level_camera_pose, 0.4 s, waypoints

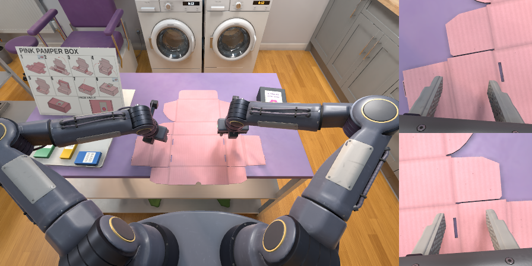R 125 648 450, 1 95 32, 100 -1 0, 52. L -174 638 423, 0 94 35, 96 9 -25, 58. Base. Head 0 55. Camera 692, 0 82 57, 100 0 0
R531662362501595532600499500052 L457659356500594535596509475058 B500500500 E500500

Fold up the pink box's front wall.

R517664355501596529600499501070 L466659342500593536574524437069 E501499
